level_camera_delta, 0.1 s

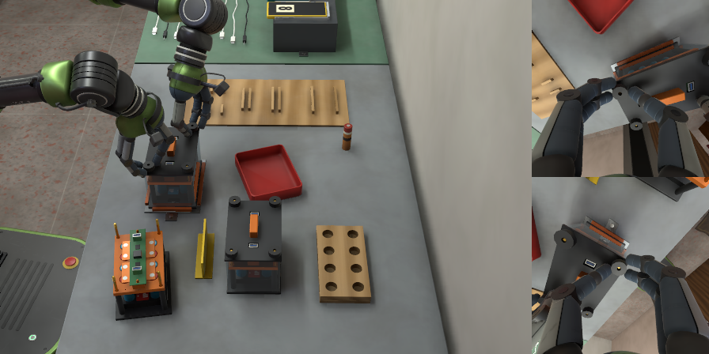R -231 886 976, -1 100 -1, -81 -1 -59, 17, tips 0 -20 144, 12 16 146, -12 12 146. L -153 885 1094, 0 100 1, -48 1 -88, 19, tips 0 20 145, 12 -15 146, -12 -18 146. Base. Camera 1004, 0 69 73, 100 0 0

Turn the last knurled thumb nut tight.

R501500501501427499501t500498501i500498501m500500500 L500500500499424500502t500498500i500501500m500501500 B500500500
